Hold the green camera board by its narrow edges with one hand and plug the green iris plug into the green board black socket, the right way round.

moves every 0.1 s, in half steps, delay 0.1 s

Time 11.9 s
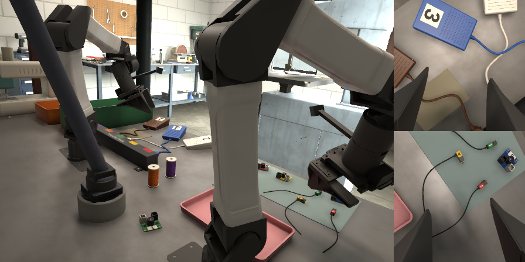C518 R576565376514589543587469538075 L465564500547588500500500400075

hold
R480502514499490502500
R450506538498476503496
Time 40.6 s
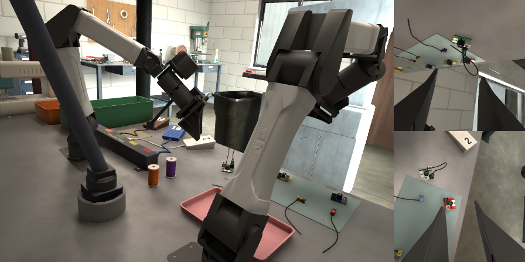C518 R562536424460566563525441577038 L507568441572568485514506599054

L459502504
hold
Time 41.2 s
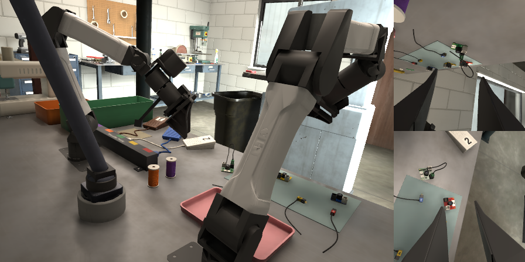C518 R562536424460566563525441577038 L500568442571569486514506599054

hold
hold
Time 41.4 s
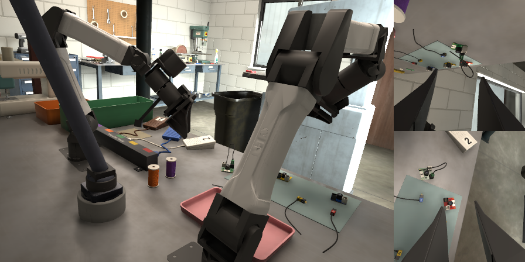C518 R562536424460566563525441577038 L500568442571569486514506599054

hold
hold
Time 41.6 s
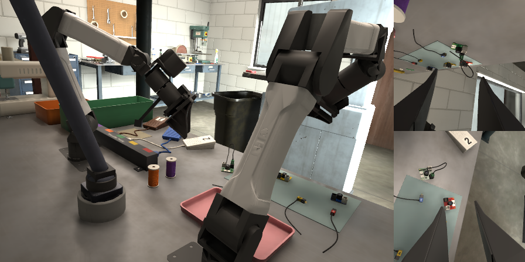C518 R562536424460566563525441577038 L500568442571569486514506599054

done
